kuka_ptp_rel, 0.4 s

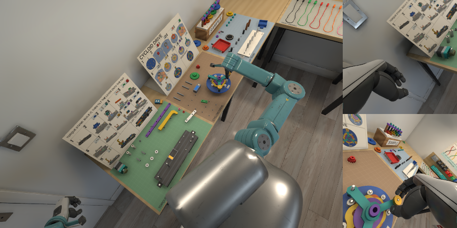R joints 137 108 -116 108 46 -96 80, 347 -660 92, 0 0 -100, 10 -99 0, 30, tips 15 24 124, 24 69 125, 6 70 125. L joints 120 67 -103 104 84 -57 23, 571 318 143, -1 0 -100, -95 30 1, 16, tips 15 -31 125, 24 -63 126, 7 -63 126. Torso joints 212. Base. Camera 156 47 916, 36 -33 -87, -83 -55 -13

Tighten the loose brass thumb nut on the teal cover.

R: PTP_REL {A1 -8.04, A2 8.36, A3 11.58, A4 -5.93, A5 24.70, A6 25.54, A7 -58.74}
R: GRIP(30.1)
L: PTP_REL {A1 0.41, A2 0.09, A3 0.21, A4 0.10, A5 0.22, A6 -0.41, A7 -0.06}
SET_torso({t1 -2.7})
